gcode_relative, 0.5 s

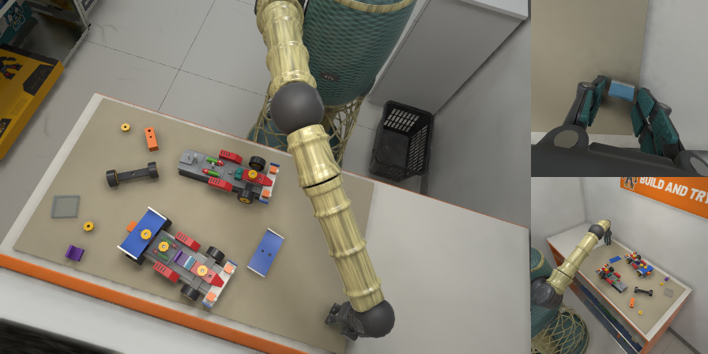R 893 208 29, 1 -1 -100, 27 96 -1, 50. Base. Camera 1020 -96 1083, -42 -1 -91, -26 96 11

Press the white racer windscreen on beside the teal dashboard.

G91 G1 X0.5 Y0.0 Z-0.7 A0.0 B0.0 C0.0 S0.3
